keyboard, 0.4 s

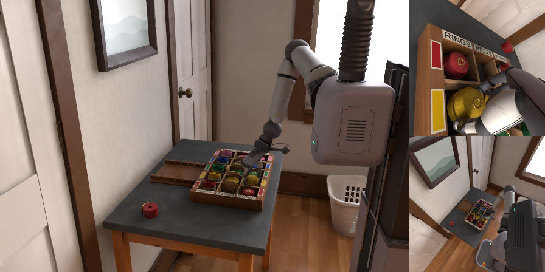R 164 625 1161, 0 100 -1, -88 0 -48, 29, tips 13 11 104, 12 66 105, 5 38 52, -9 36 47. Base. Camera 679, -1 36 93, 100 2 0

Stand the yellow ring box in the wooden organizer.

> f10 x15
